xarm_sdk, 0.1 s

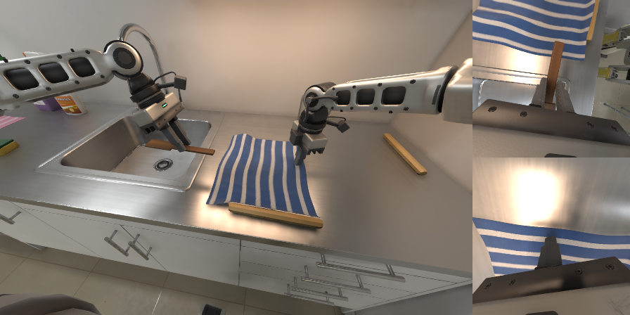R 543 -88 928, -1 0 -100, -92 -39 1, 0. L 425 242 1023, 0 -40 -91, -100 0 0, 19. Base. Camera 122 20 1277, 73 18 -66, 24 -97 0
right.set_servo_cartesian([542.7, -88.0, 928.4, 179.6, 0.2, -67.2])
right.set_gripper_position(0)
left.set_servo_cartesian([424.8, 241.7, 1023.1, -179.9, -23.8, -89.8])
left.set_gripper_position(145)
base.move(0.0, 0.0, 0.0)

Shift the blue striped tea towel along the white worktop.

right.set_servo_cartesian([542.7, -88.0, 921.3, 179.9, 0.1, -67.1])
left.set_servo_cartesian([424.7, 241.9, 1023.2, -179.8, -23.8, -89.8])
left.set_gripper_position(0)
